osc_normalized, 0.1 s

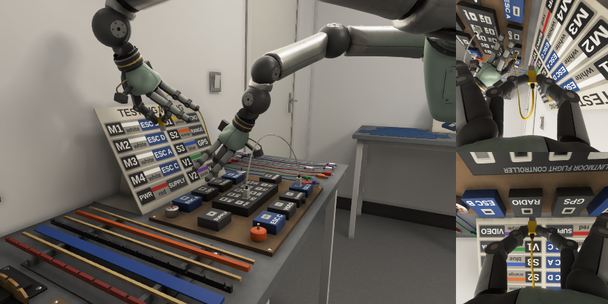R 622 169 87, 53 4 -85, -16 98 -5, 10, tips 0 -15 146, 23 102 130, 0 13 144, -23 103 129. L 677 341 242, 7 -53 -84, 97 24 -7, 10, tips 0 15 145, 23 -102 130, 0 -12 144, -23 -102 130. Base. Camera 75 834 317, 60 -77 -21, -79 -61 0

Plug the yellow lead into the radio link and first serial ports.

[0.003, -0.019, -0.019, 0.000, 0.000, 0.000, 1.00, 0.000, 0.000, 0.000, 0.000, 0.000, 0.000, 0.000, 0.000, 0.000, 0.000, 0.000, 0.000, 0.000, 0.000, 0.000, 0.000, 0.000, 0.000, 1.00, 0.000, 0.000, 0.000, 0.000, 0.000, 0.000, 0.000, 0.000, 0.000, 0.000, 0.000, 0.000, 0.000, 0.000, 0.000]
